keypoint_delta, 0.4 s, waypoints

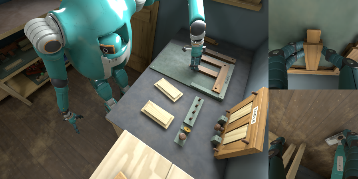R -498 1104 366, 20 97 -13, -13 16 98, 126, tips 0 -75 146, 12 74 147, -12 74 147. L 385 579 558, 30 93 -22, 58 1 82, 33, tips 0 25 145, 12 -25 146, -12 -26 146. Base. Camera 1461, -1 83 55, 100 1 0

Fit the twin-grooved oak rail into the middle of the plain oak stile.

R500500500 L506501496493499489510499512t500478491i500517495m500517495
